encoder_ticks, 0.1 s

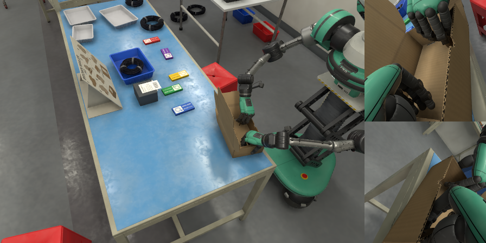R joints 45 34 -44 87 73 -64 -61, 541 -103 786, 23 -1 -97, 7 100 1, 0, tips 8 34 124, 19 41 119, 6 54 126, -12 44 119, -28 50 110. L joints 54 21 -47 67 76 -58 -50, 597 42 782, 8 -12 -99, -35 93 -14, 23, tips -4 -9 122, 21 -44 121, 4 -51 123, -13 -50 122, -27 -52 109. Torso joints 235. Base. Camera 1191 566 1794, -26 -59 -76, -92 39 1
2562,2438,1550,3042,2878,1317,1349,0,8,34,124,19,41,119,6,54,126,-12,44,119,-28,50,110,2657,2291,1517,2809,2911,1391,1479,23,-4,-9,122,21,-44,121,4,-51,123,-13,-50,122,-27,-52,109,235,0,0,2048

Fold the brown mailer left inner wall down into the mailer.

2568,2424,1541,3030,2864,1325,1359,1,20,72,106,20,37,117,5,41,120,-12,43,119,-28,50,110,2647,2264,1500,2754,2933,1431,1436,0,16,-57,111,20,-36,116,4,-46,120,-13,-50,122,-27,-53,109,234,0,0,2048
